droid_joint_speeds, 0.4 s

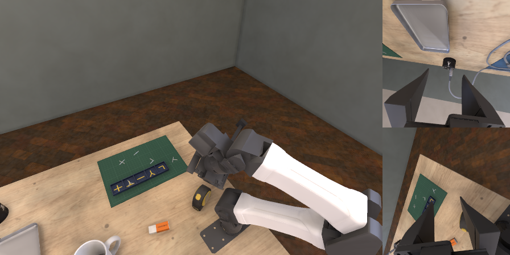R joints 23 -61 140 71 110 -105, 226 -336 156, 58 -13 -81, -71 -57 -42, 60. L joints -16 -34 134 41 69 -22, 307 325 129, 66 -18 -73, 24 97 -2, 75. Camera -91 -47 652, 61 -41 -67, -56 -83 0

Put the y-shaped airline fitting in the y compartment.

[0.70, 0.75, -0.14, -0.33, 0.27, 1.28, 0.40, 0.00, 0.00, 0.00, 0.00, 0.00, 0.00, 0.00]
